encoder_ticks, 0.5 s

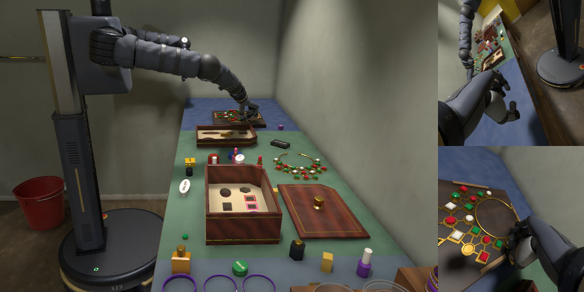R joints 80 7 -109 62 58 -36 50, 660 48 808, 5 2 -100, 88 46 6, 0, tips 17 40 104, 21 51 106, 6 43 73, -10 40 65, -22 39 58. L joints 78 83 -86 95 128 -80 -90, 404 393 939, 0 -5 -100, 10 99 -5, 16, tips 17 -25 106, 17 -69 107, 6 -43 74, -10 -40 66, -22 -39 60. Torso joints 679. Base. Camera 144 -1320 1290, 24 89 -39, 97 -26 2
2956,2129,809,2757,2704,1642,2622,0,17,40,104,21,51,106,6,43,73,-10,40,65,-22,39,58,2937,2994,1071,3132,3506,1136,1026,16,17,-25,106,17,-69,107,6,-43,74,-10,-40,66,-22,-39,60,679,0,0,2048

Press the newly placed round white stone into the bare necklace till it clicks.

2953,2125,811,2749,2707,1645,2615,0,19,50,99,22,41,102,6,43,67,-10,40,59,-21,40,54,2937,2990,1071,3128,3506,1133,1026,16,17,-25,106,17,-68,107,6,-43,74,-10,-40,66,-21,-39,60,678,0,0,2048
